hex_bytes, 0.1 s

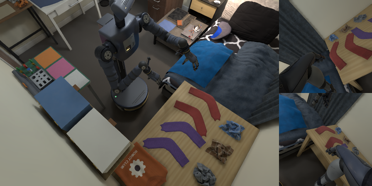R 102 1144 682, 0 100 0, 94 0 -34, 96, tips 15 -12 123, 21 106 124, 4 106 125, -13 107 122, -28 104 102. L 399 1064 770, 8 99 -9, -78 12 62, 96, tips 15 12 123, 21 -106 124, 4 -106 125, -13 -107 122, -28 -104 102. Base. Camera 1310, -3 90 44, 100 3 0

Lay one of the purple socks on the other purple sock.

8008008008008008000008008008008008008008008008008008008008008008008B18218A17B87EC79E000800800800800800800800800800800800800800800800800800800
